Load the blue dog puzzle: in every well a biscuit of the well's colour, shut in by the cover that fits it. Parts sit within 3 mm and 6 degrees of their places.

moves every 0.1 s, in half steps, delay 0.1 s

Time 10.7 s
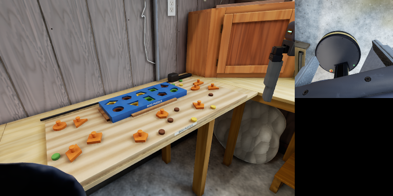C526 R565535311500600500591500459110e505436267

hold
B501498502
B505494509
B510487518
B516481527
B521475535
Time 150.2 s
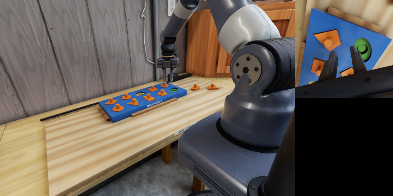C526 R523572458500600500595500468028e540459396

R610502520
R609504519
R609510519
R600516518
R575524513
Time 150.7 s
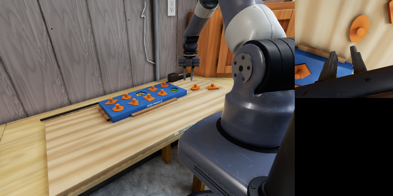C526 R553574464499600500595500468028e555459400

R548528508
R521518503
hold
hold
hold
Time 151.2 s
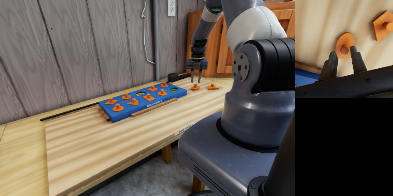C526 R562579465500600500595500468028e561463403

hold
R501516497
R502532495
R502534495
R499524498
R500516500
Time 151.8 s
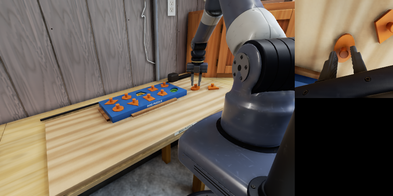C526 R562584465500600500595500468028e561465405

R500508500
hold
R501500497500500500486
hold
hold
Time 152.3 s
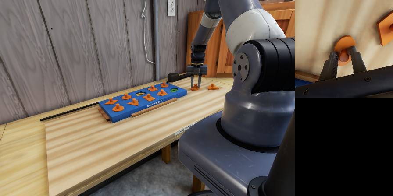C526 R562586465500600500595500468023e561467406

hold
R500498500
R499482498500500500496
R496462497500498500500
R479446488500486500500
R456446477500474500500
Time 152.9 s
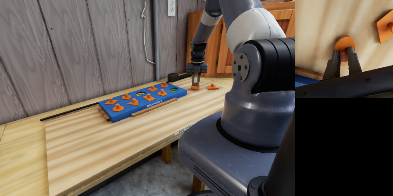C526 R562582465500600500595500468017e561464404

R438460468500468500500
R429478463500468500500
R425492460500468500500
R423498460500466500500
R424502461499468503500
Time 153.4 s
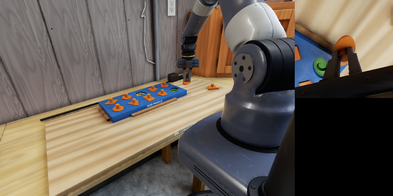C526 R545574457501600500600499496017e552456396

R427504464499468503500
R444510471500472500500
R464512480500480500500
R483508488500490500500
R496502495
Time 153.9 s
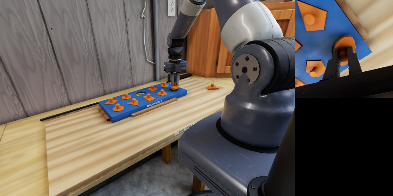C526 R528576449500600500597500523017e544455393

hold
hold
R502500499
R503504501501498502500
R503508501
R502510499
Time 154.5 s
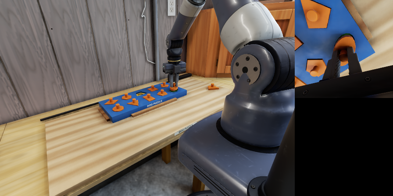C526 R528577448500600500597500524017e543456393

R500510500
R500508500
R501508497
R502510499
R502508499
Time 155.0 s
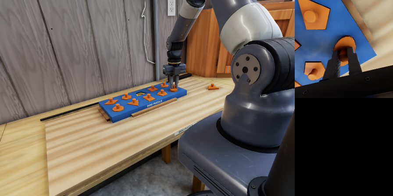C526 R528580448500600500597500525017e543457395

R500502500
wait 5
R500500500
hold
hold
R500500500500500500511
hold
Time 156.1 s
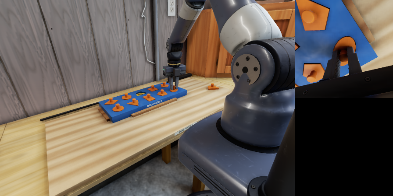C526 R528581449500600500597500525017e543458395

hold
hold
R502488499
R502466499
R524454504
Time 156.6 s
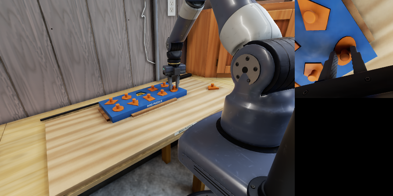C526 R528579449500600500597500525028e543457395

R562460514
R591476523
R602488527
R601496525
R601500525
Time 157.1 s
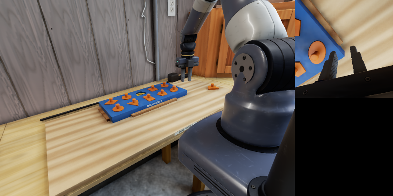C526 R548572454500600500597500525028e553454393

R602502527
R603504526
R601508525
R599516526
R581524521
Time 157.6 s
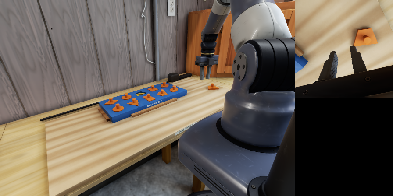C526 R576573461500600500597500525028e567457397

R555530513
R528526507
R510512502
hold
hold
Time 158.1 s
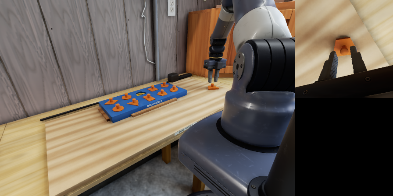C526 R586579463500600500597500525028e574463402

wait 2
R501516497
R502532495
R502532495
R501522497
R499514498
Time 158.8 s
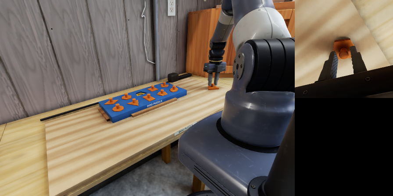C526 R587584463500600500597500525028e574466404

R499508498
hold
hold
R500502500500500500486
hold
hold
